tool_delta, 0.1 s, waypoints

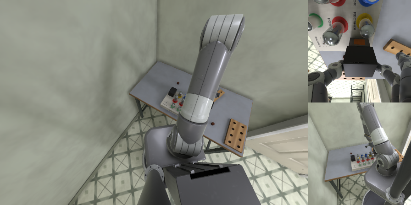R 466 770 411, 36 92 -17, 52 -4 85, 64, tips 0 -45 175, 30 97 176, 0 42 178, -30 97 176. Camera 1728, 0 87 49, 100 0 0

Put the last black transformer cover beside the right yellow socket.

R514499534500500500486t500526494i500500500m500463489r500500500
